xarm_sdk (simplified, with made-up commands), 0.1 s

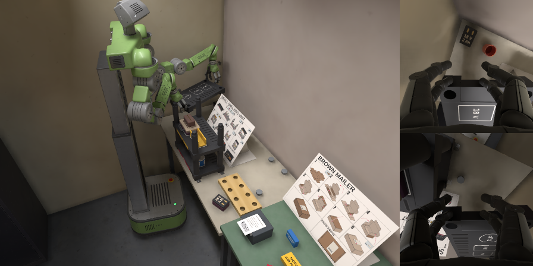R 274 111 979, 24 14 -96, -52 85 -1, 54, tips 19 -35 146, 18 35 146, -18 35 146, -18 -36 147. L 586 415 990, 1 1 -100, 52 -86 0, 55, tips 18 36 147, 18 -35 147, -18 -36 147, -18 35 146. Base. Camera 99 -1495 2022, 15 77 -62, 98 -21 -3
right.set_servo_cartesian([274.4, 110.7, 979.0, -179.4, 16.0, -148.3])
right.set_gripper_position(366)
right.move_thumb(18.5, -35.2, 146.5)
right.move_index(18.4, 35.1, 146.1)
right.move_middle(-18.4, 35.5, 146.5)
right.move_ring(-18.4, -36.2, 146.7)
left.set_servo_cartesian([586.3, 414.7, 990.4, -179.8, -0.7, 31.2])
left.set_gripper_position(371)
left.move_thumb(18.3, 35.7, 146.8)
left.move_index(18.4, -35.2, 146.7)
left.move_middle(-18.4, -35.7, 146.9)
left.move_ring(-18.4, 35.2, 146.5)
base.move(0.0, 0.0, 0.0)

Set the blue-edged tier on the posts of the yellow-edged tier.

right.set_servo_cartesian([287.1, 117.4, 1043.1, -179.7, 17.5, -150.5])
right.move_thumb(18.5, -34.6, 146.5)
right.move_index(18.4, 34.9, 146.2)
right.move_middle(-18.4, 41.1, 147.7)
right.move_ring(-18.4, -32.6, 146.8)
left.set_servo_cartesian([595.3, 400.5, 1045.4, -180.2, 0.7, 29.1])
left.set_gripper_position(375)
left.move_thumb(18.3, 35.6, 146.8)
left.move_index(18.4, -35.6, 146.7)
left.move_middle(-18.4, -31.9, 146.4)
left.move_ring(-18.4, 39.7, 146.6)
